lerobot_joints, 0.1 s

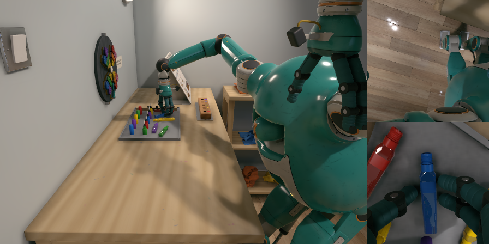R joints 103 123 -96 101 -74 70 67, 358 -586 25, -1 0 -100, -34 94 0, 22, tips 0 -20 145, 12 19 146, -12 19 146. L joints 170 106 -82 131 -35 115 -17, 242 285 309, 0 0 -100, 0 -100 0, 126, tips 0 75 145, 12 -74 147, -12 -74 147. Torso joints 363. Base. Camera 580 645 441, -23 -91 -35, -97 25 0
{"right_j1.pos": 103.1, "right_j2.pos": 122.7, "right_j3.pos": -96.2, "right_j4.pos": 100.6, "right_j5.pos": -73.7, "right_j6.pos": 70.4, "right_j7.pos": 67.3, "right_grip.pos": 17, "right_thumb_x.pos": 0.0, "right_thumb_y.pos": -20.2, "right_thumb_z.pos": 145.1, "right_index_x.pos": 11.5, "right_index_y.pos": 18.5, "right_index_z.pos": 146.4, "right_middle_x.pos": -11.5, "right_middle_y.pos": 19.2, "right_middle_z.pos": 146.3, "left_j1.pos": 169.7, "left_j2.pos": 105.6, "left_j3.pos": -82.3, "left_j4.pos": 130.9, "left_j5.pos": -34.8, "left_j6.pos": 115.4, "left_j7.pos": -17.3, "left_grip.pos": 100, "left_thumb_x.pos": 0.0, "left_thumb_y.pos": 75.1, "left_thumb_z.pos": 145.4, "left_index_x.pos": 11.5, "left_index_y.pos": -74.0, "left_index_z.pos": 146.6, "left_middle_x.pos": -11.5, "left_middle_y.pos": -74.0, "left_middle_z.pos": 146.6, "t1.pos": 362.6, "forward.pos": 0.0, "left.pos": 0.0, "turn_left.pos": 0.0}

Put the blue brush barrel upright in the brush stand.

{"right_j1.pos": 103.0, "right_j2.pos": 122.7, "right_j3.pos": -96.2, "right_j4.pos": 100.6, "right_j5.pos": -73.7, "right_j6.pos": 70.4, "right_j7.pos": 67.3, "right_grip.pos": 11, "right_thumb_x.pos": 0.0, "right_thumb_y.pos": -16.2, "right_thumb_z.pos": 145.1, "right_index_x.pos": 11.5, "right_index_y.pos": 13.5, "right_index_z.pos": 146.4, "right_middle_x.pos": -11.5, "right_middle_y.pos": 15.2, "right_middle_z.pos": 146.3, "left_j1.pos": 169.7, "left_j2.pos": 105.6, "left_j3.pos": -82.3, "left_j4.pos": 130.9, "left_j5.pos": -34.8, "left_j6.pos": 115.4, "left_j7.pos": -17.3, "left_grip.pos": 100, "left_thumb_x.pos": 0.0, "left_thumb_y.pos": 75.1, "left_thumb_z.pos": 145.4, "left_index_x.pos": 11.5, "left_index_y.pos": -74.0, "left_index_z.pos": 146.6, "left_middle_x.pos": -11.5, "left_middle_y.pos": -74.0, "left_middle_z.pos": 146.6, "t1.pos": 362.6, "forward.pos": -0.1, "left.pos": -0.1, "turn_left.pos": 0.0}
